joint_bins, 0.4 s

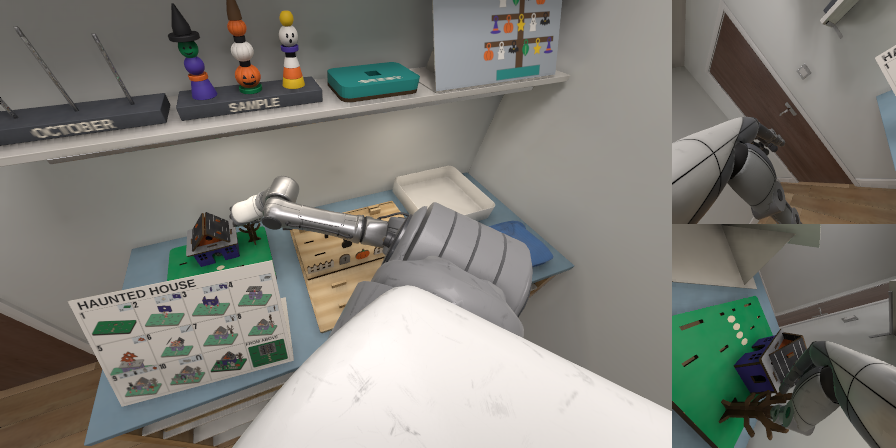R joints 9 44 -15 104 40 -45 -40, 653 -410 948, 50 -29 -81, 58 81 7, 9, tips 16 33 134, 17 68 135, 7 47 73, -11 45 65. L joints -10 52 -20 132 -7 -50 57, 520 354 1042, 46 0 -89, -89 0 -46, 104, tips 9 10 133, 25 -112 135, 6 -113 135, -11 -113 131. Torso joints 871. Base. Head -58 47. Camera 96 -68 1570, 36 -58 -73, -85 -53 0

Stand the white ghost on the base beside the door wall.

105 131 157 157 135 123 149 19 128 128 128 128 128 128 128 128 132 128 127 131 128 128 128 129 128 128 128 255 128 128 128 128 128 128 128 128 128 128 128 128 127 128 128 128 128 128
